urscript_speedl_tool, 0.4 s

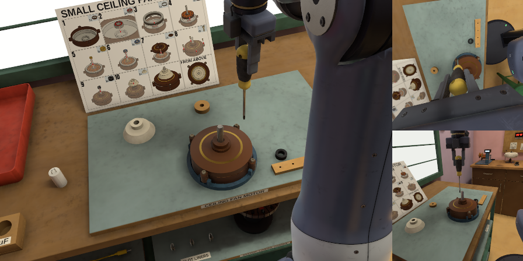R 71 410 562, 0 100 0, 41 0 -91, 33. Base. Camera 674, -6 73 68, 100 8 0

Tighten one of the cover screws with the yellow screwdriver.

speedl(in_tool([-0.025, -0.028, 0.010, 0.01, 0.02, -1.96]), a=5)
rq_move(199)
set_base([0.000, 0.000, 0.000])
